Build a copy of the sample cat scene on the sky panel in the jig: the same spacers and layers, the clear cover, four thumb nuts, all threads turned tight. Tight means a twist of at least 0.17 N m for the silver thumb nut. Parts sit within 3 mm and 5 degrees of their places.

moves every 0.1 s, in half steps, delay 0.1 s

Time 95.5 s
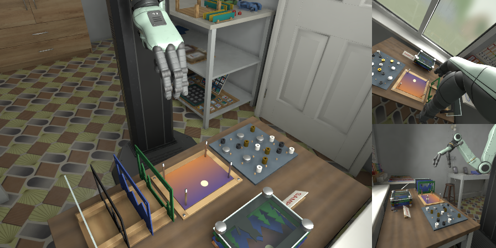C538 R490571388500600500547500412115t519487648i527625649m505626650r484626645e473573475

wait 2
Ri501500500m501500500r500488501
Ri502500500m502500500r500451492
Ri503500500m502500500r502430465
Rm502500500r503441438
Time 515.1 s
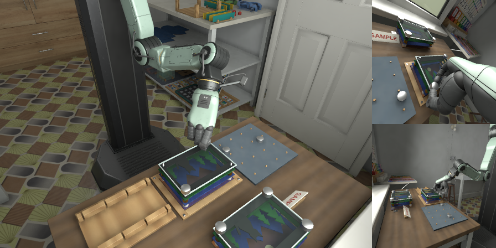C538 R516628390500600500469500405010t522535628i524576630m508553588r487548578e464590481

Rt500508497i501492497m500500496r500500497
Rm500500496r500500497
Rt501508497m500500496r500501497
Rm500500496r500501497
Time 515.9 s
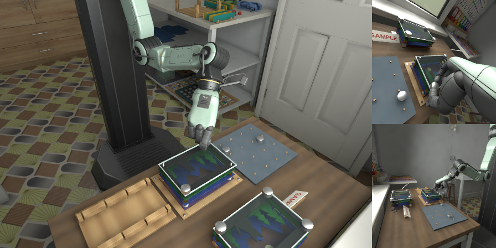C538 R516628390500600500469500405008t523536628i524575630m508553578r487550570e464590481

hold
Rm500501499r500502499
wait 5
Rt501505498i501496498m500500501r500500501
Rt500498500i500504500m500500503r500499502
Rt499497500i502505500r500499503
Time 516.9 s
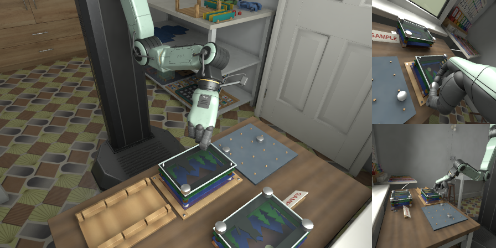C538 R516628390500600500469500405009t523536628i524575630m508554576r487552568e464590481

Rt494499500i506503500m500500503r500499503
Rt489501500i511499500m500500503
Rt486503500i512495500r500500502
Rt490504500i508494500m500500502r500500502
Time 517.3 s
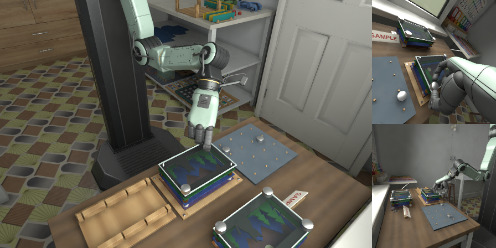C538 R516628390500600500469500405012t514535628i533578630m508554581r487551571e464590481

Rt498507499i501493499
Rt505510498i496490497m500500501
Rt508512497i494489496m500500501r500500501
Rt509508498i495492497
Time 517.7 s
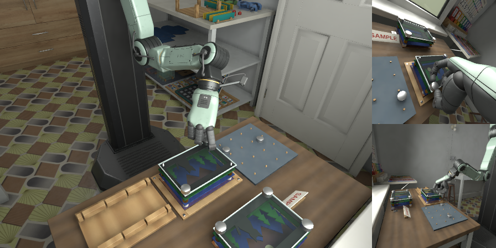C538 R516628390500600500469500405001t509541628i536570629m508554582r487551573e464590481

Rm500500501
Rt509507497i494493496
Rt509507496i494493495r500500501
Rt510508495i494493495m500500501
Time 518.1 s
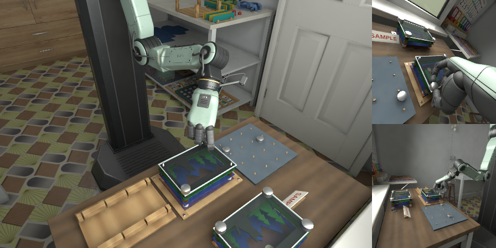C538 R516628390500600500469500405004t512540629i534571631m508554583r487551574e464590481

Rt510509495i494493495
Rt510509495
Rt509510495i496491495
Ri498491496
